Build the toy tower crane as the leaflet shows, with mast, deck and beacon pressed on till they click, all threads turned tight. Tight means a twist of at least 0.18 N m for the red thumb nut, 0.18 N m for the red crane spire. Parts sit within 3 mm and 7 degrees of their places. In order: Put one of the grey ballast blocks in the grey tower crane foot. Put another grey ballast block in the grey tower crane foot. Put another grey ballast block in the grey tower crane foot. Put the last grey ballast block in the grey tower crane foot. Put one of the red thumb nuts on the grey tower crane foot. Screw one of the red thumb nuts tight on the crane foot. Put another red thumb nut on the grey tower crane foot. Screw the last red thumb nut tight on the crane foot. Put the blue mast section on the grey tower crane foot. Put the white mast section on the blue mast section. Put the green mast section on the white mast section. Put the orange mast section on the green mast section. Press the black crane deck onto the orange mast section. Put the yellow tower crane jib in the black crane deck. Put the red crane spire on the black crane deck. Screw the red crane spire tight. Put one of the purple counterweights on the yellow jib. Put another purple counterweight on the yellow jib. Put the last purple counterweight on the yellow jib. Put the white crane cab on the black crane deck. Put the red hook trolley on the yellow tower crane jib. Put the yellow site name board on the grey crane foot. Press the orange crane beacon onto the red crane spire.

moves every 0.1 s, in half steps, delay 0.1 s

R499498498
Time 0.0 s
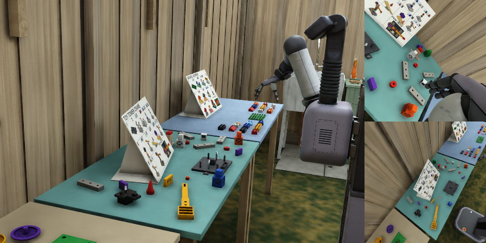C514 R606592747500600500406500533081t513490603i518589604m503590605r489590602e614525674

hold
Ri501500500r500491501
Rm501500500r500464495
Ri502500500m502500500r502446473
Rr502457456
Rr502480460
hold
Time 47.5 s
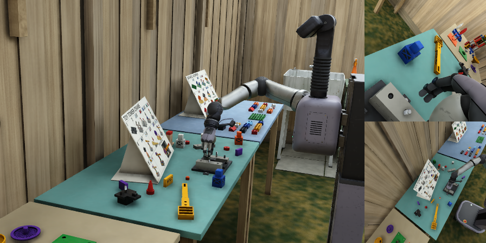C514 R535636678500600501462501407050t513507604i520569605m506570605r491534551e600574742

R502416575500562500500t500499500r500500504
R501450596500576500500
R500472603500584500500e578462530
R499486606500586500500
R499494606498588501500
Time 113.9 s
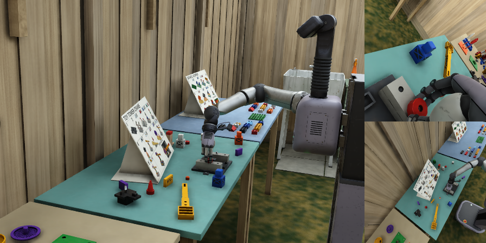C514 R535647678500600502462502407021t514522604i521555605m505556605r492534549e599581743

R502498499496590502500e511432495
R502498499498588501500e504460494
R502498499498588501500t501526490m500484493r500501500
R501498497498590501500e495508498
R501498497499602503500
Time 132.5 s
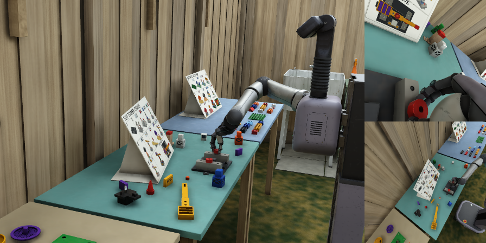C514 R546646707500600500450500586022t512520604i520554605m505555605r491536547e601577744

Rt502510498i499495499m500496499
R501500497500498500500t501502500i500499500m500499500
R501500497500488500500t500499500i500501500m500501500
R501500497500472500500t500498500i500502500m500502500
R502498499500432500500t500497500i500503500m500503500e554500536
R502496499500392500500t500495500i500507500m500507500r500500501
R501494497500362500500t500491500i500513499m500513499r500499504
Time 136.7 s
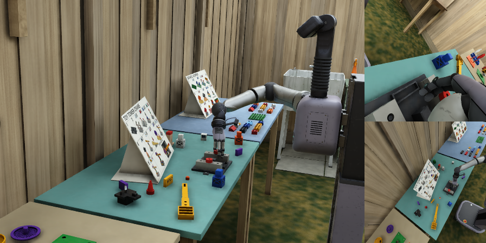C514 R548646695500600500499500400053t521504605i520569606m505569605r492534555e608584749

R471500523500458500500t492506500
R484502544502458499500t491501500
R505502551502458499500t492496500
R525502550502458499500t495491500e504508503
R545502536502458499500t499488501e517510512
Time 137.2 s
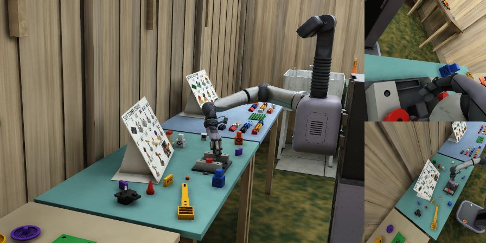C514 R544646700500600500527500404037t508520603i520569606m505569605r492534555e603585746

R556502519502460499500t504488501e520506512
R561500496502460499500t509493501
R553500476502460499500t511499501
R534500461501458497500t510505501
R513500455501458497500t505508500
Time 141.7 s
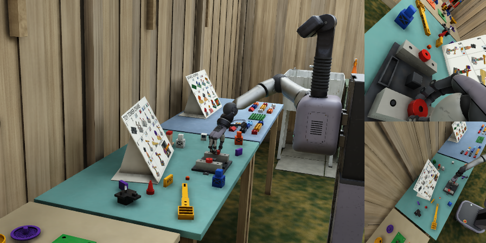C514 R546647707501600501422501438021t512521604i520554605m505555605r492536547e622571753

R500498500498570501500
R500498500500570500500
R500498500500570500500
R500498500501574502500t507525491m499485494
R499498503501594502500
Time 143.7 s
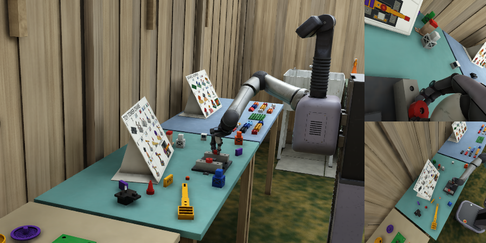C514 R545647707500600500467500594020t509521604i520552605m505556606r492536547e596569738

Rt512526490m499484493
hold
R506498499500510500500
R506498499500548500500t513526489
R506498499499584498500e464520469
R506498499499580498500
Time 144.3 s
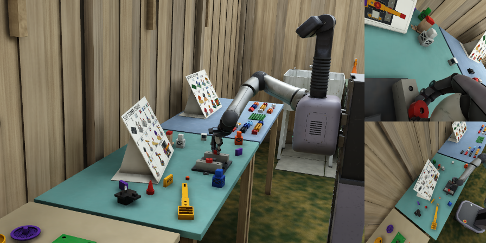C514 R545647707499600500475500597020t509522604i520552605m506557606r492536547e594569736

R508498498499554498500
Rt514527490m498482492
Rt506524491i498487495m498479490
Rt494517494m499483494
Ri498490496m500484494
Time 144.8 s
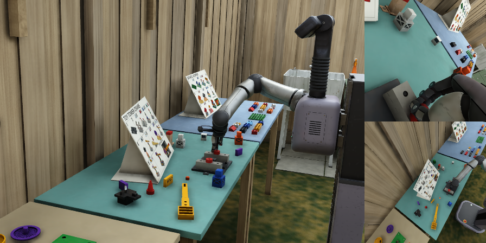C514 R544647708499600501510499600000t525540598i519546604m505554605r492536547e590572733

Rt494506498
Rt493498501i498496498m499491496r500500501
R512498489499498498500t491483506i500508501m499502499r500499504
Rt490473507i501516501m500510500
R510498488t489470507i501516501m499511500r500498506
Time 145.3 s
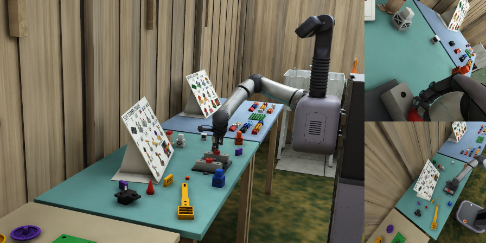C514 R545647708500600501511499599000t525542598i519549605m506554605r492535548e590572733

Rt486465506m499510500r500499505
Rt484461506i500504500m499504500
Rt481458504
Rt478455502m500499500
Rt475456499
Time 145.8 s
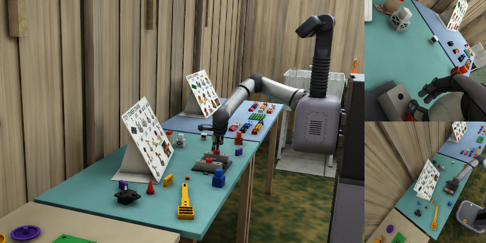C514 R545645709499600501512499599020t526532600i520565605m505565605r492534555e590571733

Rt493497499
Rt505516502
R500498500500492500500t508520503
R501498497500452500500t506514501
R501498497500406500500e540482536
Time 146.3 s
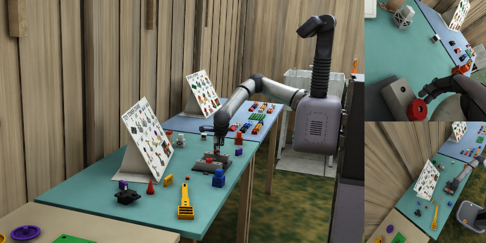C514 R546647707500600500508500600042t510510604i520565605m505564605r492534555e591571733

R502498499500368500500t502503500
R502498499500350500500t501501500
R503498496500342500500e607488578
R502498495500348500500
R504496494501388502500
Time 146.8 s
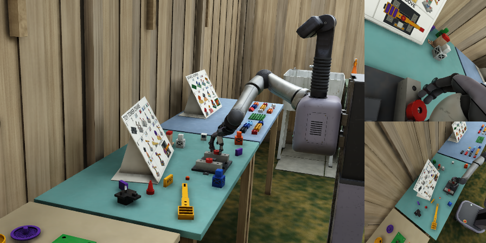C514 R546647707501600500435501576037t512515604i520565605m505564605r492534555e602567743

R503496496501436502500
hold
hold
hold
hold
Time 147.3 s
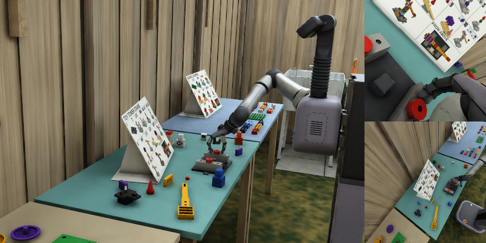C514 R546646707500600500407500536037t512515604i520565605m505564605r492534555e613568749

Rt500504500i500495500m500496500
Rm500495500
Rt500504500i500494500m500495500
R501500497500504500500t500504500i500494500m500495500
R501498497500514500500t500504500i500494500m500495500
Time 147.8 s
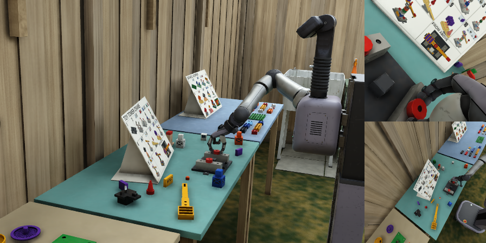C514 R546646707500600500407500536028t513518604i520559605m505559605r492534555e613568749

R501498497500530500500t500504500i500496500m500495500
R501500497500570500500t500504499i499497499m500498499
R501500497500602500500t502514496i498492497m500493497r500500498e423502454
R501500497502592499500t503524492i498487496m500489495
Rt505525491i498486495m500488495r500500497
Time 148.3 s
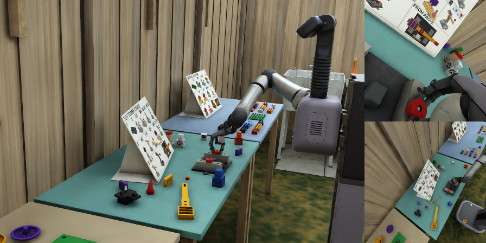C514 R546647707500600499431501573021t509522604i520555605m505555605r492534554e604568743

Rt508525491
Rr500500498
Rt511525491m499488495r500500498
Rr500500498
R501496497501506502500
R501498497501532502500t512525491i497487496r500500498
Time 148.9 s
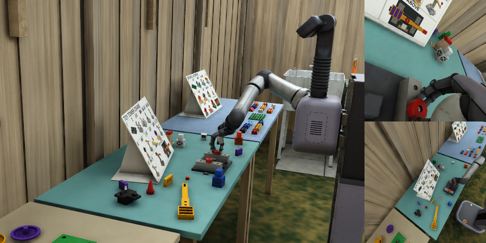C514 R546647707501600500439500579020t507523604i521555605m505555605r492534550e601568742

R501498497500558500500
R501498497500556500500
Rt515525490r500501499
hold
Rt519525490r500501499
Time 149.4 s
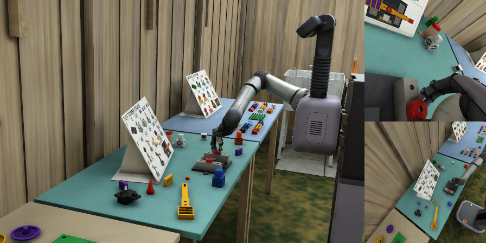C514 R546647707500600500461500592019t504523603i520554605m505556605r492534548e597568738

hold
Rt520525490i497487495m499487494r500501499
Rt516519494i498490497m499490496
Rt506507499i499497499m500496499
Rt500499500i500501500m500501500r500499501
Rt500498500i499502500m500502500
Rt501497500i499503500m500503500
Rt501496500i500504500m500504500
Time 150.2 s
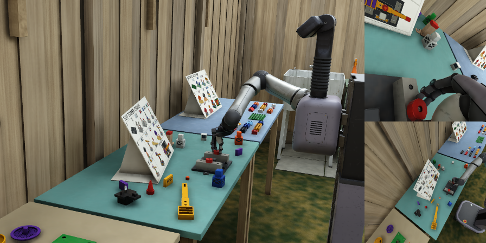C514 R546647707500600500463500593023t503522603i521557605m506558605r492535548e596568738

R501490497t505487501i500512500m500511500r500499503
R501458493500498500500t506489501i499511500m500508500r500499505e511486504
R499420485500496500500t506493501i499507500e519468502
R499388462500488500500t504498501r500500504e519450493
R497376437500480500500t503500500r500500503e510442479
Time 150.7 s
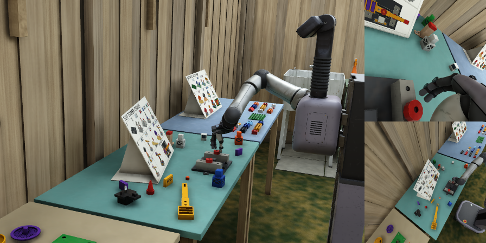C514 R546642706500600500463500593045t509510604i520568605m506568605r492534552e597567738

R496390403500470500500e491446460
R494412377502462499500e472456445
R495444357502456499500
R494468346500452500500
R494486342500450500500e444486412
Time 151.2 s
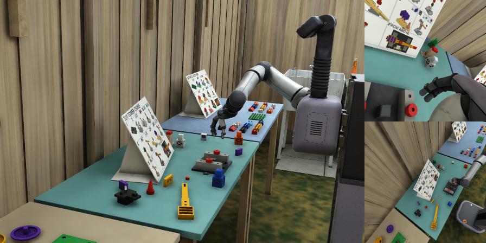C514 R545622688500600500445500584045t512511604i520568605m506568605r492534555e595557730

R495498339500448500500e445496409
R495508339500448500500e446506406
R495522343499448498500e451512402
R495546357497454499500e452526405
R496570377498460501500e456540412
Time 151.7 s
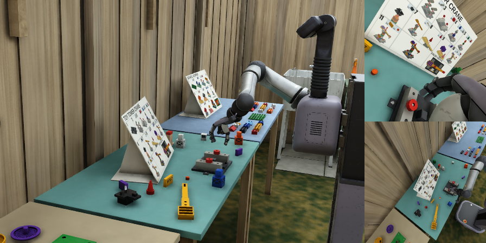C514 R543622654501600501418500557045t512510604i520568605m506568605r492534555e582556708

R497588410498470501500e461548428
R499590440498480501500e469548448
R500566469
hold
hold
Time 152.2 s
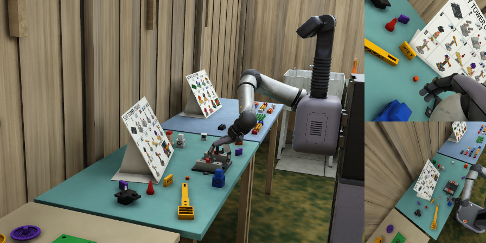C514 R542637639501600500410500543045t512510604i520568605m506568605r492534555e577563698

R502504499
hold
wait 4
R503500501
hold
hold
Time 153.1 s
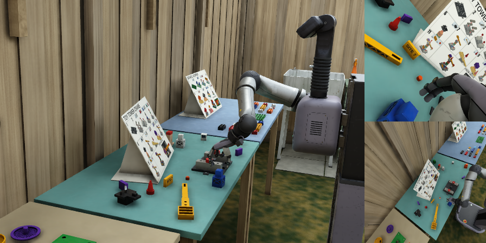C514 R542638639500600500409500542045t512510604i520568605m506568605r492534555e576564698

hold
R500522500t500505500i500496500m500496500
R500544500i500495500m500495500
R500554500i500495500m500495500
R500548500t500504500i500495500m500495500
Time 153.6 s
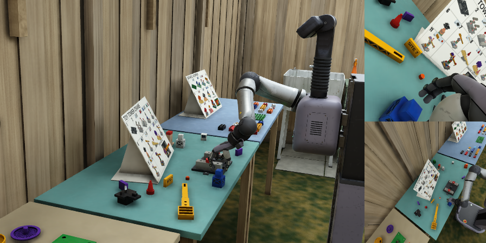C514 R543643639500600500409500542038t512514604i520565605m506564605r492534555e576566697

R502532499i500495500m500495500
R502516499t500503500i500495500m500495500
Rt500503500i500494500m500495500
Rt500503500i500494500m500495500
Rt500504500i500494500m500495500
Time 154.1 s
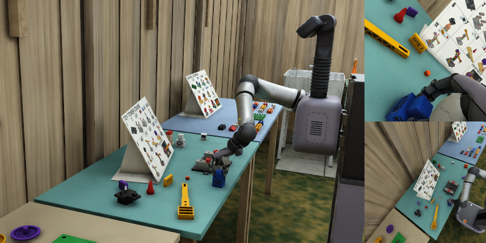C514 R542648639500600500409500542025t512519604i520556606m506556605r492534555e575568695

Rt500499500i500498500m500495500
Ri500499499m500495500
Rm500495500
Rt501510499i499494499m499498499
Rt502520496i499491498m499496498r500500498
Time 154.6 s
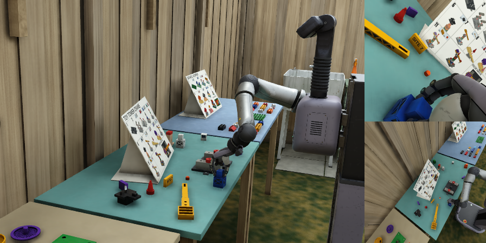C514 R542648639500600500409500542023t512517604i520553605m506551605r492534555e575568696

Rt502526492i498488496m499492495
Rr500500497
Ri498488496m500489495
Rt502522493i499487496r500500498
R500494500r500500498
R500462504500496500500e507484519
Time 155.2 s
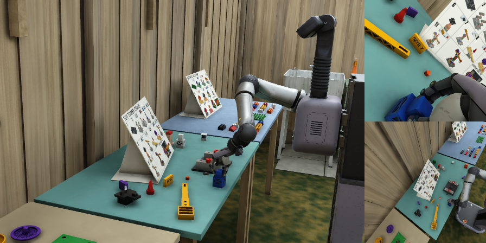C514 R543648639500600500409500543019t513521604i520552605m506552605r492534551e575568696

R499422512500488500500t502523493i498488496r500500498e518462536
R499390530500472500500e535440570
R499378547500454500500r500501498e550436600
R500394567500438500500e565450629
R498418581500426500500e575474644
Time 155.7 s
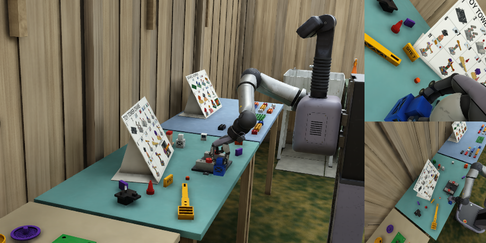C514 R542631644500600500404500527019t512520604i521551605m506552605r492534549e582559710

R498446589501418502500e582498645
R497466591501414502500r500501499e587516637
R497480591501414502500e588532626
R497490591501414502500e586540609
R497496591501414502500e580548592
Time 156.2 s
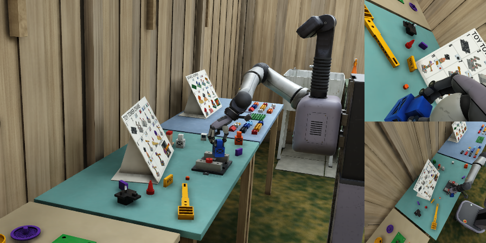C514 R542622660501600500402501478019t512520604i521551605m506552605r492535548e595560732

R495500592501414502500e569554575
R495504592501414502500e558562562
R495512592499414503500e545570549
R496528589499414503500t504523493r500501499
R496548585498418501500
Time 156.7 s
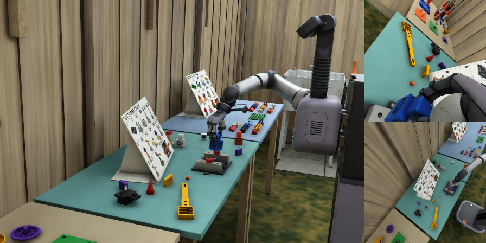C514 R541623678501600500431501428019t512520604i521551605m506552605r492536547e609571747

R498566566500434500500
R498576546501454502500
R501560524501474502500
hold
R501514502
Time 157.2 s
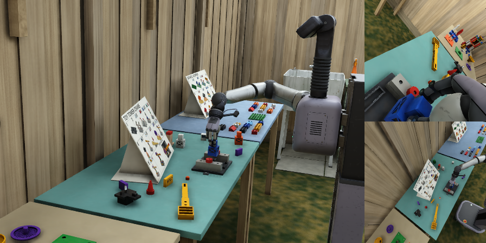C514 R541635692500600500466500406019t513520604i521551605m506552605r492537546e610582750

hold
hold
hold
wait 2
Ri497487495m499490496
R500498496
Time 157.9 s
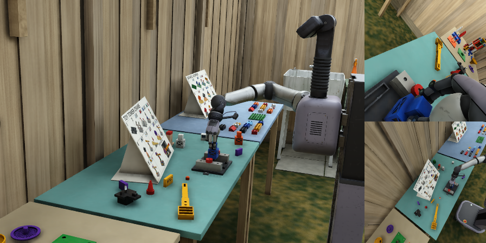C514 R540637692500600500467500406019t513520604i521551605m506552605r492537546e609582750

hold
hold
R501498497
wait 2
R502502499499502498500
R500508500498504496500
R500520500
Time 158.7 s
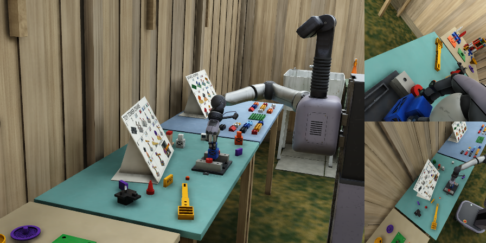C514 R540636691500600500467500406019t513520604i520551605m506552605r492537546e609582750

R499530498
R501536497
R501534497
R501524497
hold
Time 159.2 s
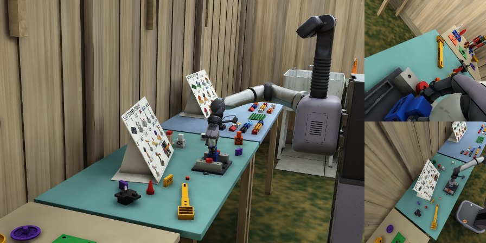C514 R540643692501600499465500406019t513520604i520551605m506552605r492537546e609585750

hold
hold
hold
R501506497
R501514497
R502522499e501518502
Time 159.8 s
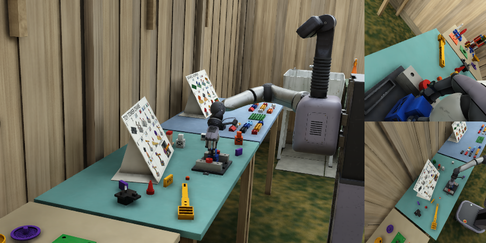C514 R540644691501600499465500406019t513520604i520551605m506552605r492537546e608585750

R502524499e500518500
R502532499
R502538499t502524492i498489496m499490495
R502540499
hold
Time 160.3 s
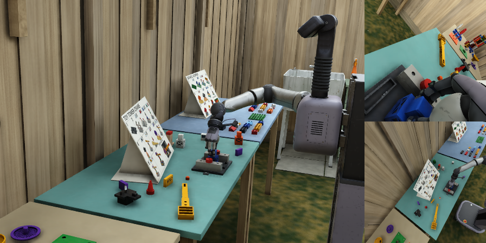C514 R540645691500600499465499406019t513520604i520551605m506551605r492537546e608586750

hold
R503534501
R503514501
R503494501
R503490501
R502490499
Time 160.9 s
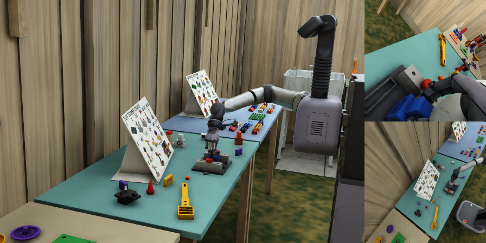C514 R540645691502600500465500406019t512520604i520551605m506551605r492537546e608586750

hold
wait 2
Rt501512497i499494498m499494498
Rt499500500i500499500m500499500
Rt500499500i500501500m500501500
R502490499t500498500i500503500m500503500
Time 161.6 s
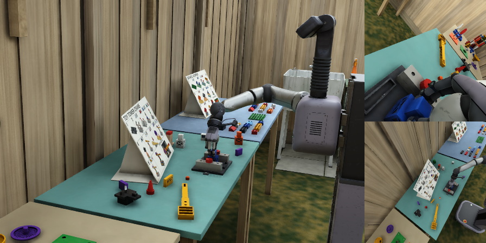C514 R540644691501600499465500406022t512518604i520553606m506553606r492537546e608586750

R502474499t500497499i500504499m500504499
R502454499t500493500i500510500m500509500r500499502
R501434497t500491500i500514500m500513500r500499504
R501428497t501494500i500511500r500499504
R501442497r500499505
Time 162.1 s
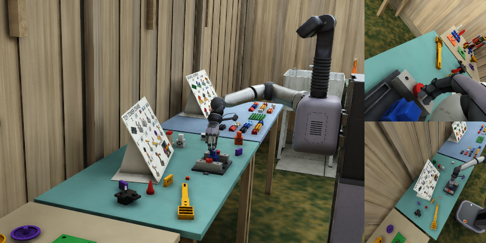C514 R540635692501600499465500406043t512510604i520566606m506566605r492535550e609582750

Rr500499504
Rt500501500r500499504
hold
hold
hold
B503499500
